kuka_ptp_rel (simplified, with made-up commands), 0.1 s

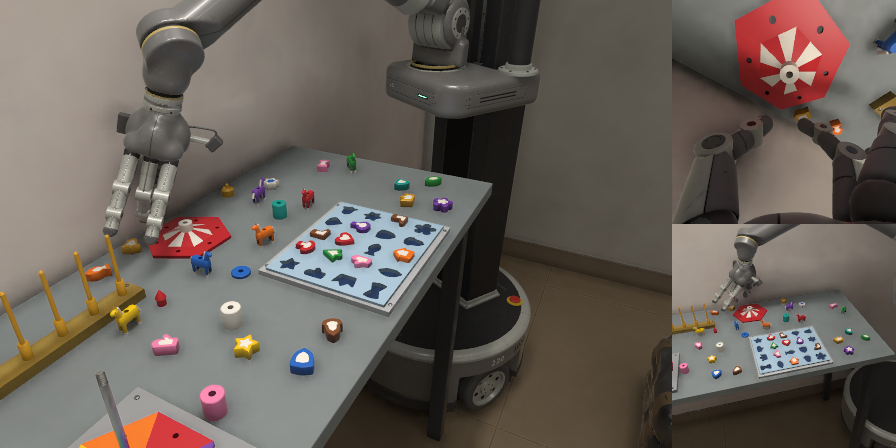R joints -16 55 2 61 -32 59 -56, 815 171 871, 27 -12 -96, 42 91 1, 33, tips 0 -28 176, 30 123 158, 0 29 178, -30 123 158. Torso joints 705. Base. Camera 910 1042 1278, -41 -77 -49, -88 48 -2

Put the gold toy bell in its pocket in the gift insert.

PTP_REL {A1 -0.29, A2 3.78, A3 -0.45, A4 -6.88, A5 -0.63, A6 4.96, A7 -1.82}
GRIP(44.5)
